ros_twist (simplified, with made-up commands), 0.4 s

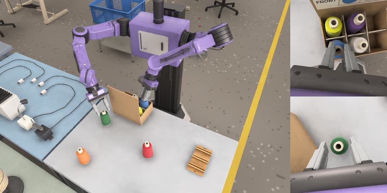R 607 -74 108, 22 42 -88, 88 -47 0, 52. L 438 91 128, 41 -17 -90, -39 -92 0, 21. Base. Camera 1154 535 1007, -59 -36 -72, -47 88 -5

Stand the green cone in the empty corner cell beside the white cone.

right_twist: {linear: {x: 0.000, y: 0.000, z: -0.001}, angular: {x: 0.00, y: 0.00, z: 0.00}}
right_gripper: {position: 0.000}
left_twist: {linear: {x: 0.001, y: 0.000, z: -0.022}, angular: {x: 0.00, y: 0.00, z: 0.00}}
left_gripper: {position: 0.000}
cmd_vel: {linear: {x: 0.000, y: 0.000}, angular: {z: 0.000}}
